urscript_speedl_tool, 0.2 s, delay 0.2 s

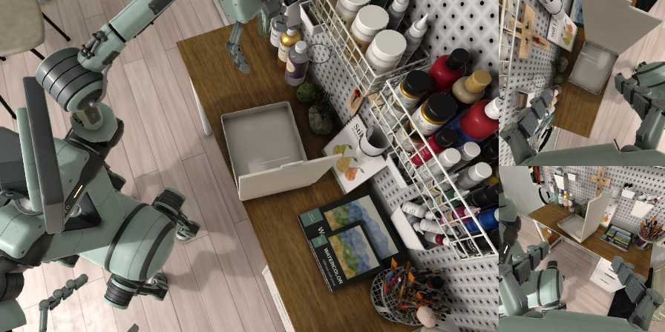R -248 670 -17, 52 50 69, 75 12 -65, 116. L 33 620 490, 28 95 -14, -64 7 -77, 116. Camera 1083, 0 94 34, 100 0 0

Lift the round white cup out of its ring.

speedl(in_tool([0.000, 0.000, 0.000, 0.00, 0.00, 0.00]), a=5) # right
rq_move(0) # right
speedl(in_tool([0.073, -0.036, 0.160, 0.16, 0.67, -0.08]), a=5) # left
rq_move(88) # left
